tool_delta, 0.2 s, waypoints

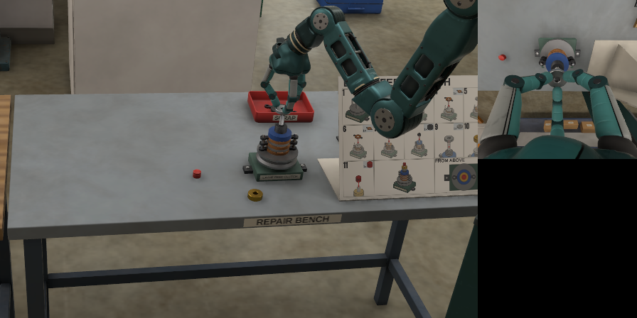R 195 895 1707, 0 100 0, 95 0 -31, 23, tips 0 -18 150, 17 10 152, -19 11 152. Base. Camera 1087, 5 53 85, 100 -9 0

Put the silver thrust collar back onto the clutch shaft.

R500501503500500500486t500520488i470483478m530483479 B500500500
